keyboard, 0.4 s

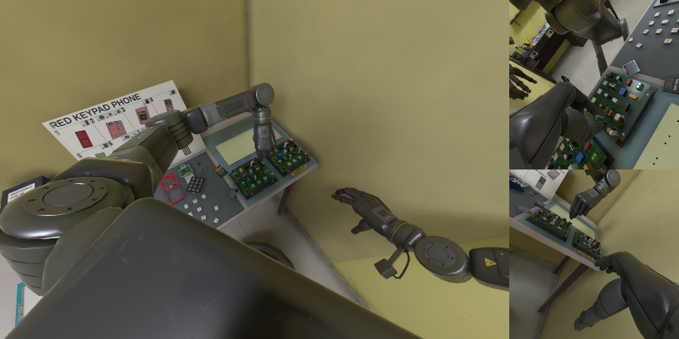R 278 519 166, -12 95 27, -37 -30 88, 96, tips 15 -12 123, 21 106 124, 4 106 125, -13 107 122, -28 104 102. L 17 540 401, 0 100 0, -13 0 99, 1, tips 15 -35 124, 16 -57 125, 7 -45 63, -10 -42 56, -22 -42 51. Base. Head 26 57. Camera 1423, 0 85 53, 100 1 0

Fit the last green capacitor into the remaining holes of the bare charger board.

L> d25 f20 s25 e27 x1
